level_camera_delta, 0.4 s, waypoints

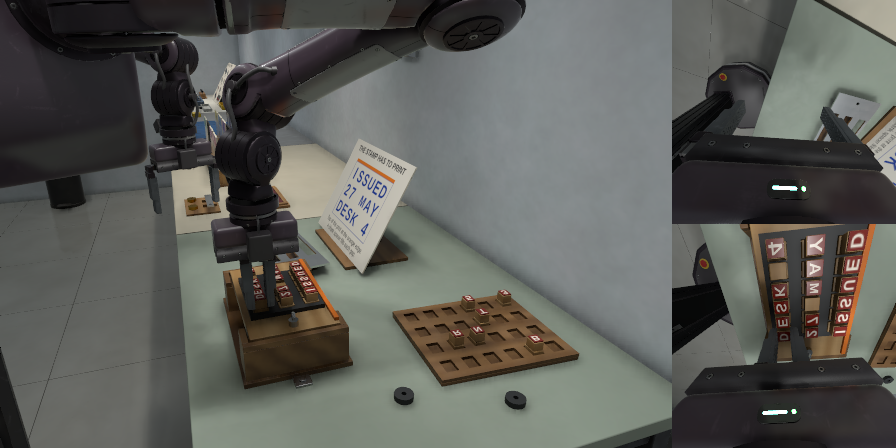R -114 351 623, 0 100 -1, 95 0 32, 17. L -309 312 959, 0 100 0, 82 0 57, 110. Base. Camera 1203, 0 36 93, 100 1 0

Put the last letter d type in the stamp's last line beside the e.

R501505500500500500511 L500500500 B500500500
